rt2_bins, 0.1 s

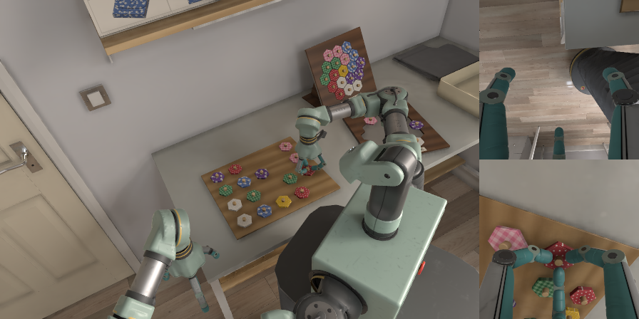R 388 -349 818, 0 0 -100, -80 61 0, 23, tips 0 -20 132, 17 10 132, -17 9 132. L 375 252 959, 0 0 -100, 0 -100 0, 142, tips 0 82 147, 71 -41 147, -71 -41 147. Base. Camera -57 435 1781, 51 -50 -70, -78 -61 -14

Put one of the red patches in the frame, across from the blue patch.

0 128 128 128 128 128 128 224 128 132 128 125 126 128 131 127 128 128 128 128 128 128 128 0 128 128 128 128 128 128 128 128 128 128 128 128
